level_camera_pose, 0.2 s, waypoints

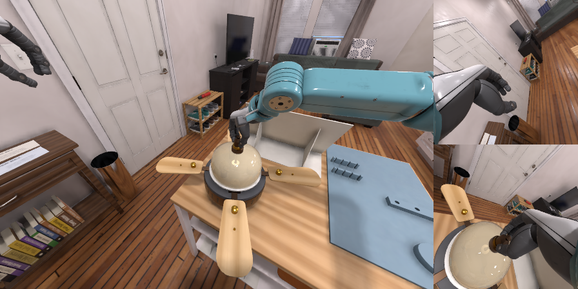R 69 283 365, 0 100 0, -38 0 93, 17, tips 15 31 124, 21 64 125, 4 62 125. L -388 78 334, -1 94 34, 5 34 -94, 26, tips 15 -26 124, 21 -68 125, 5 -68 125. Base. Head 0 39. Camera 544, 0 63 78, 100 0 0
R517571341500600500462500593017t500500500i500500500m500500500 L403519333499594534505534406026t500500500i500500500m500500500 B500500500 E500500

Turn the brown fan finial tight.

R517571341500600500486500599002t503519494i499485495m500494498 L403520333499594534504534406026i500499500m500501500 E496505
